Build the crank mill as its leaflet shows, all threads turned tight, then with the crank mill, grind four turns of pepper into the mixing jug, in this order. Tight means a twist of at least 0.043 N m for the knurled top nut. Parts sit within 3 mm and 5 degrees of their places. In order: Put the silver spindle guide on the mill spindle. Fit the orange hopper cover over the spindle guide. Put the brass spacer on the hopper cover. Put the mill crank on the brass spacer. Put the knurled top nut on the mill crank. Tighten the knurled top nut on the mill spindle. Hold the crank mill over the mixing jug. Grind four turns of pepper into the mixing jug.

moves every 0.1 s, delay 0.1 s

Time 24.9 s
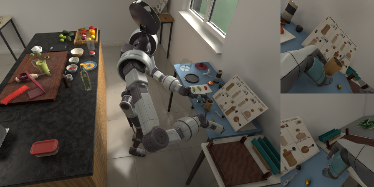C544 R655782444549571551572500431023t521527653i522588655m509554593e521711371 L653785505541526413410500457028t521476653i522410654m509445578e532780627

R495506484
R495506487501501500500
R497505489
R498504493500501500500
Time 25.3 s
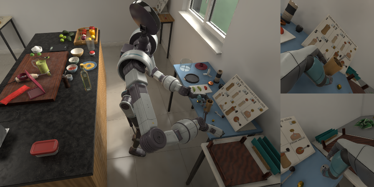C544 R653785437550571550571500430023t521527653i522588655m509554593e517709369 L653785505541526413410500457028t521476653i522410654m509445578e532780627

R499503497
hold
R500501500
hold
